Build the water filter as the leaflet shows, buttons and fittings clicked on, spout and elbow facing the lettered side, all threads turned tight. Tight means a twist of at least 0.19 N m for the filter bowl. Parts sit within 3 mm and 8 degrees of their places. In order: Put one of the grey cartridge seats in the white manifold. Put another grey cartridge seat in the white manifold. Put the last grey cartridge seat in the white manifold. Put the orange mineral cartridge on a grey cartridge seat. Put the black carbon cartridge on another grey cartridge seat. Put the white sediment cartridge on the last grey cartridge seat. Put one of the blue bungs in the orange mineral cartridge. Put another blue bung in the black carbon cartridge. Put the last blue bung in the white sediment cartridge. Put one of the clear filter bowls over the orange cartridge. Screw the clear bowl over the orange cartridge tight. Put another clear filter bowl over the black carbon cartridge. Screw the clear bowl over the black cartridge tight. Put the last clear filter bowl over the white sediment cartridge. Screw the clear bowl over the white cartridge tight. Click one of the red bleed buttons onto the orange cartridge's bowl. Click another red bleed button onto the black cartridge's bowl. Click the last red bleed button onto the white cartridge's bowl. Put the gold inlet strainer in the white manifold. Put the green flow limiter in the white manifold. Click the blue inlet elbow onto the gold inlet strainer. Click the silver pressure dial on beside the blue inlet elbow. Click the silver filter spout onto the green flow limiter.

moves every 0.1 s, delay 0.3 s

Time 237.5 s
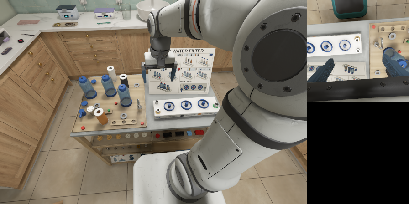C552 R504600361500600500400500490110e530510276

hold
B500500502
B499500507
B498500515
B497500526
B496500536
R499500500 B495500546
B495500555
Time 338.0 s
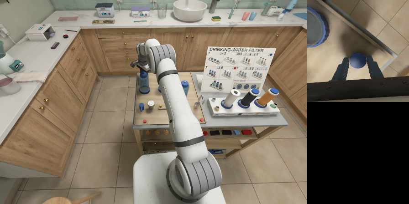C552 R482668442500600500431500573038e505571360

R500499500500500500491
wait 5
R500490499
R502478498
R510466494
R521461489
R530458485
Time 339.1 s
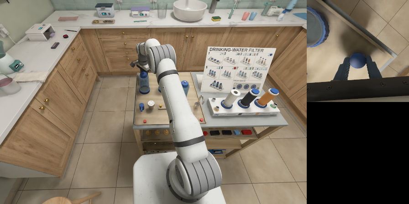C552 R482667442500600500431500573036e506571360

R534457482
R536458482
R536458482
R536458481
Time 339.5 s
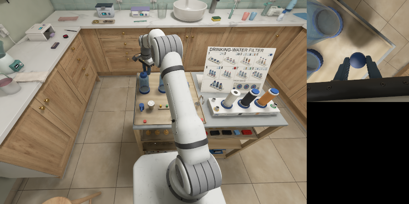C552 R489652438500600500431499573036e510558355

R536459481
R539464479
R543473478
R547485476
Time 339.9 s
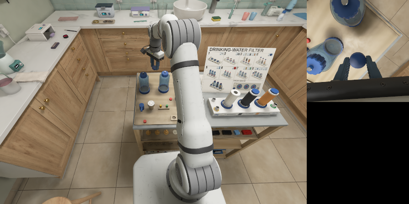C552 R504635431499600500431499573036e518543345

R549495475
R551500474
R552500473
R552500473
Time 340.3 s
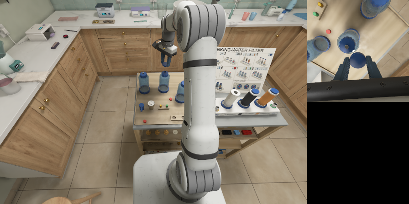C552 R520624422499600500431499573036e527533335

R551500473
R551501474
R552500474
R552501473
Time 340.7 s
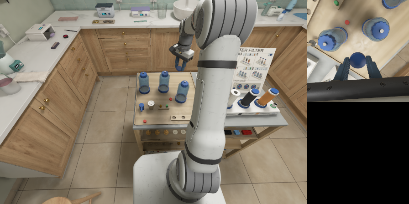C552 R541624411499600500431499573036e535527327

R552500473
R551501473
R551500474
R551501474
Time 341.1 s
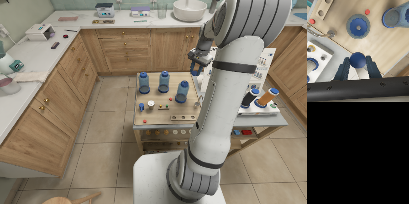C552 R562624400499600500431499573036e543523320

R552501474
R552500474
R551500474
R549500474
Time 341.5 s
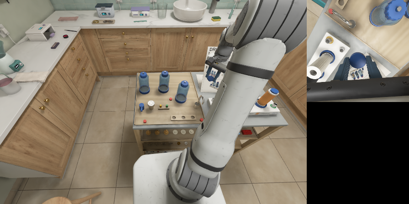C552 R583625389499600500431500573036e550522314

R546501476
R535502482
R523504488
R511503495
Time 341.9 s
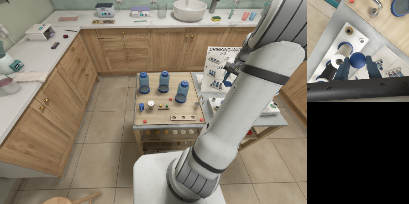C552 R603625378499600500431500573036e557522311

R504501498
hold
hold
hold
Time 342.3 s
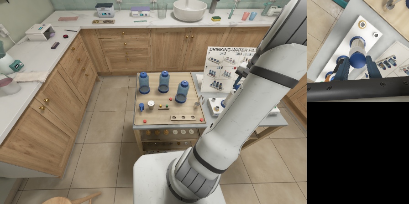C552 R614626373500600500431500573036e562523310

R500506501
R500513501
R500516501
R500513500
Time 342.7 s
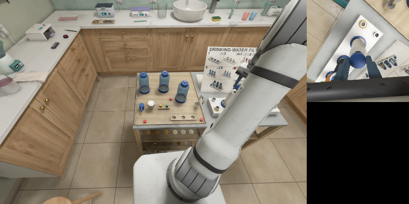C552 R614626373500600500431500573036e562523310

R500511500
R500510500
R500507500
hold
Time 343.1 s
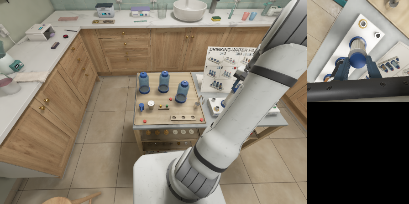C552 R614632373500600500431500573036e564524312

hold
R500501500500500500500
R500500500500500500511
hold
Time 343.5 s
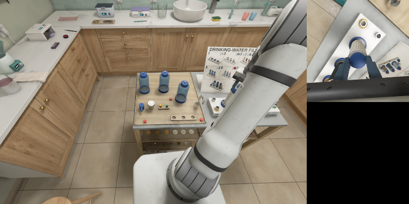C552 R614634373500600500431500573036e564525313

hold
hold
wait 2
R500489500
R497478500500500500514
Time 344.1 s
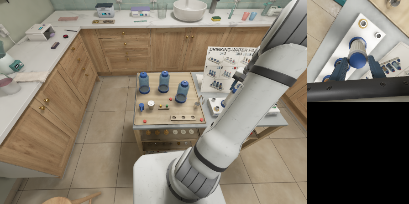C552 R614634373500600500431500573047e564525313

R484475504501495500500
R467480509500489500500
R453486513500484500500
R446488515500483500500
R444491514500482500500
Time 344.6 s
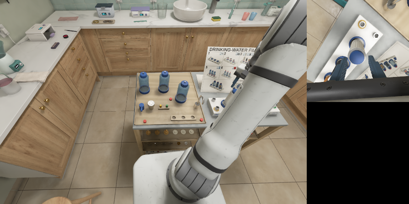C552 R612627374500600500430500571048e561523310

R445493514500482500500
R445497515500482501500
R444498515500483501500
R444501515500482501500
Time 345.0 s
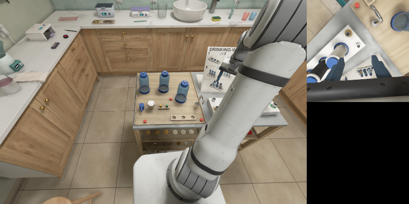C552 R594623379500600500417500556061e551519308

R445503515500482500500
R447504515500482501500
R450504514500483501500
R460503511500486501500
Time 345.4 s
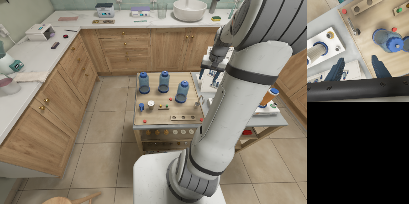C552 R569622386500600500405500530061e543518308

R471502507500490500500
R485500504
hold
R500500500
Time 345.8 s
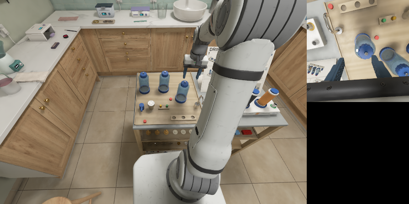C552 R551623391500600500400500509061e537518311

hold
hold
R500508498
R500517496
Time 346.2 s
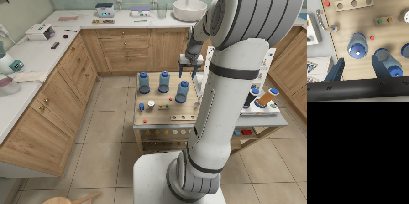C552 R545623392500600500400500503061e536519312

R500524497
R500525498
R500523499
R500519500
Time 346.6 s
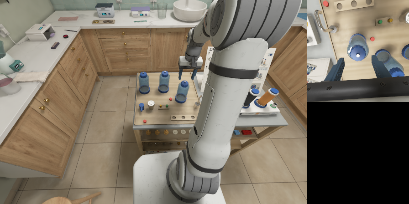C552 R545627392500600500400500503061e536519313

R500511500
R500504500
hold
R500499500501500500473
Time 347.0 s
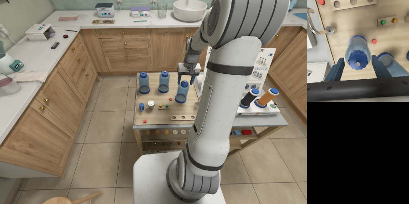C552 R545636391500600500400500503061e537521317

hold
hold
hold
hold
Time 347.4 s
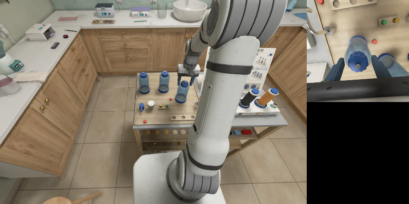C552 R545637391500600500400500503061e537521318

hold
hold
hold
R500490500500500500490
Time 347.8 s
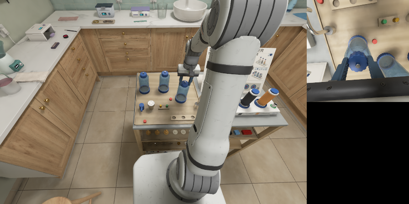C552 R545637391500600501400500503042e537521317

R502478499500499500500
R510465498500496500500
R519458497500493501500
R526454497500491501500
R529452496500490500500
R531452495500490499500
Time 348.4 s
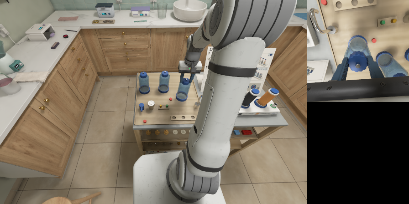C552 R546631391500600501400500502042e537519313

R534453495500490499500
R538458495500490500500
R542464495500490500500
R543472495500487500500
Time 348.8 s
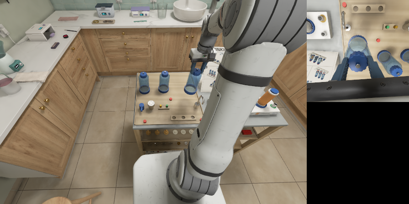C552 R558610389500600500401500488042e539516305

R542480495500484499500
R542488494500482499500
R545492494500481499500
R550495494500481500500
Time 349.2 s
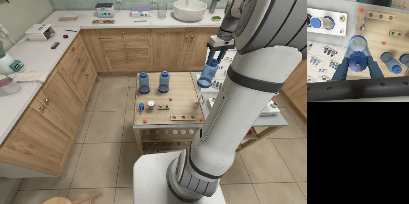C552 R574595387499600500404499473042e543516302

R553498494500481500500
R555500493500481500500
R556500492500481499500
R556499492501481499500
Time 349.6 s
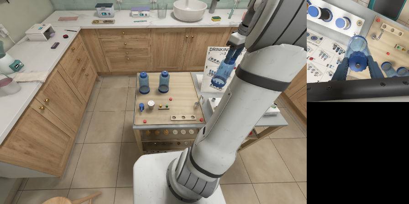C552 R593591385500600500414500449042e549517304

R555500492500481499500
R555500493500481500500
R555500493500480500500
R552500493501480499500
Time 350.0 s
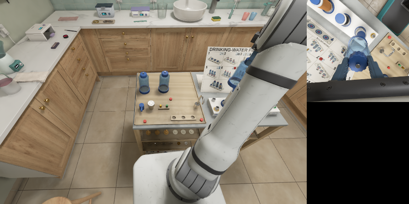C552 R612592382499600500428499430042e559521308

R549499493500481499500
R548499494500483499500
R549500494500484500500
R550501494501484500500
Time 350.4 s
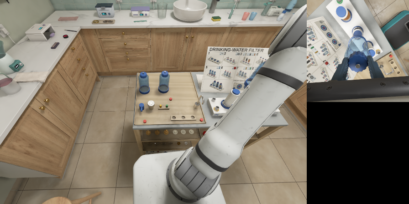C552 R637592378499600500453500412042e571528313

R547500493501485500500
R536502495500488499500
R523504497500492499500
R510502499
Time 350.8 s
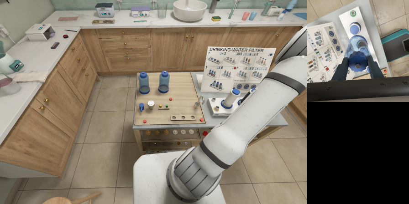C552 R657592376499600500475500403042e585539317

R503500499500499500500
hold
hold
hold
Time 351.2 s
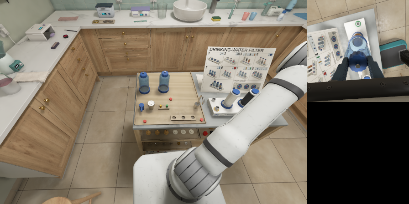C552 R668593374500600500488500401042e594548319

R500507500
R500517501
R500528501
R500534500
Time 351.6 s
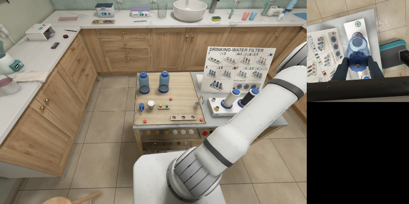C552 R668593374500600500488500401042e594548319

R500538499
R500540500
R500539500
R500536500
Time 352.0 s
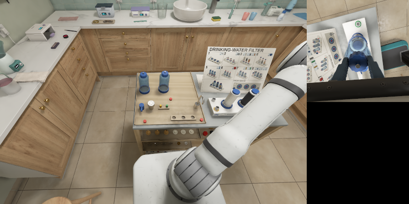C552 R668605374500600500488500401042e593547319

R500527500
R500519500
R500512500
R500509500
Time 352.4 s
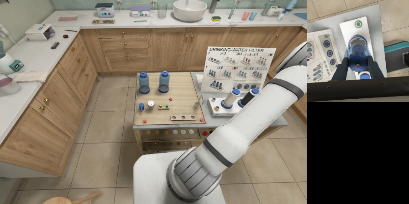C552 R668619374500600500488500401042e594548319

R500507500
R499507500
hold
R500502500
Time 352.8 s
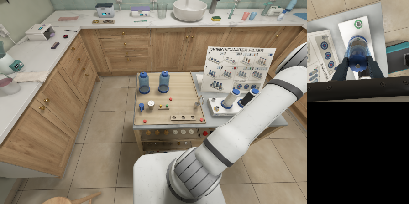C552 R668626374500600500488500401042e595549320

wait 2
R500502500500516500500
R500502500500534500500
R500502500500547500500
R500502500500553500500
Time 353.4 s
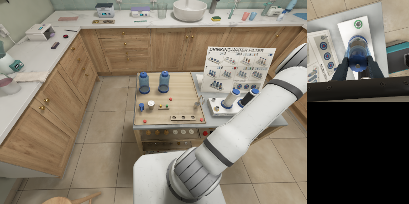C552 R668627374500600500488500401042e595549320

R500502500500556500500
R500502500500557500500
R500502500500557500500
R500502500500557501500
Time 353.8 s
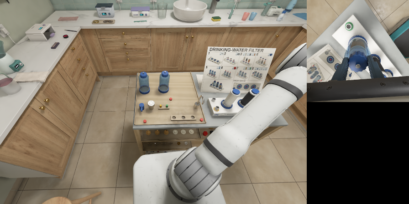C552 R668627374500600500436500423042e595549320

R500502500500557501500
R500502500500557501500
R500502500500557501500
R500502500500557501500
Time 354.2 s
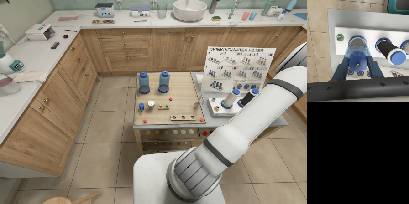C552 R668627374500600500400500491042e595549320

R500502500500557501500
R500502500500557501500
R500502500500557501500
R500502500500556501500
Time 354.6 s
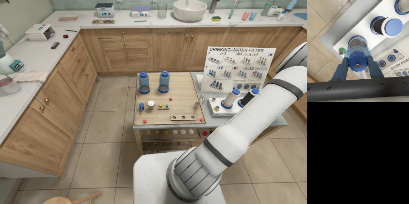C552 R668627374501600500423500564042e595548320

R500502500500556501500
R500502500500557501500
R500502500500557501500
R500502500501557501500
